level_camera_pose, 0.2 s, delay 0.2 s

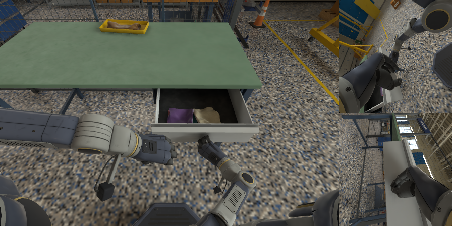R 164 667 334, 0 53 85, -87 -42 26, 0, tips 15 41 124, 21 52 126, 4 50 125, -12 48 120, -27 53 109. L -33 467 172, 2 98 18, -100 2 0, 27, tips 15 -26 124, 21 -68 125, 4 -68 125, -13 -68 122, -28 -71 109. Base. Head 0 52. Camera 1369, 0 79 61, 100 0 0
R541667334500553585413458526000t500500500i500500500m500500500r500500500l500500500 L492617293502598518400502500027t500500500i500500500m500500500r500500500l500500500 B500500500 E500500

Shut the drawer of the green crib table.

R541667337500553585413458527001t500502499i500497499r499504502 L492617293502598517400502500027l500499500
